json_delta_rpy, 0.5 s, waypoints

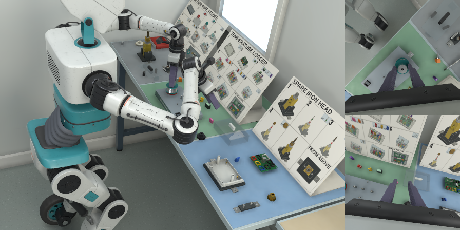R 552 -216 133, 56 3 -83, 5 -100 0, 39. L 500 57 89, 0 0 -100, 63 77 0, 40. Base. Camera -410 -1479 1172, 42 70 -58, 88 -46 9

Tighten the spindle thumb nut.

{"right": {"position": {"x": 0.0, "y": 0.0, "z": 0.1}}, "left": {"position": {"x": -0.2, "y": 0.0, "z": 0.6}, "rotation": {"roll": 0.0, "pitch": 0.0, "yaw": 25.0}}, "base": {"forward": 0.1, "left": 0.0, "turn_left": 0.0}}
